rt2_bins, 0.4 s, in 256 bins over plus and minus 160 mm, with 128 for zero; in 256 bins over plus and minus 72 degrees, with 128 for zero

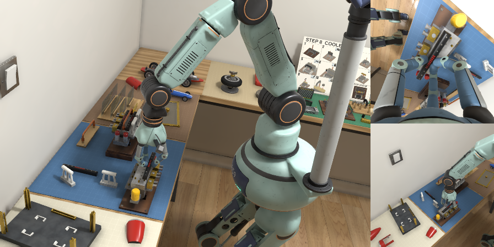R 405 45 118, 0 0 -100, 93 -37 0, 8, tips 0 -19 146, 8 6 144, -4 6 145. Base. Camera 589 962 851, -25 -81 -52, -97 21 14

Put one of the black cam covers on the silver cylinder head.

0 129 128 123 127 127 129 255 128 128 128 128 128 128 128 128 128 128 128 128
